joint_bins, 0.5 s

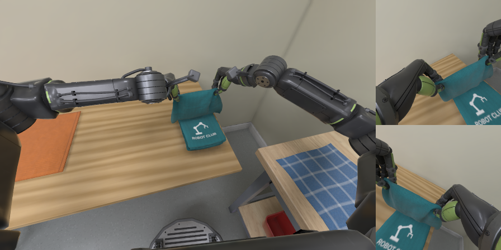R joints 68 52 -62 105 59 -52 44, 573 -158 228, 18 32 -93, 94 22 26, 2, tips 13 36 125, 18 54 126, 4 54 126, -13 47 122, -27 49 110. L joints 92 26 -92 109 39 -74 101, 545 -5 233, 26 -26 -93, -97 -9 -24, 3, tips 15 -35 125, 21 -52 126, 4 -52 126, -13 -47 121, -28 -49 109. Torso joints 428. Base. Head -5 50. Camera 101 -8 593, 64 -6 -77, -9 -100 0

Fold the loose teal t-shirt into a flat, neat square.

162 87 127 90 130 88 146 0 128 128 128 128 128 128 128 128 128 128 128 128 128 128 128 142 140 144 89 178 151 74 0 128 128 128 128 128 128 128 128 128 128 128 128 128 128 128 128 128 128 128 128 128
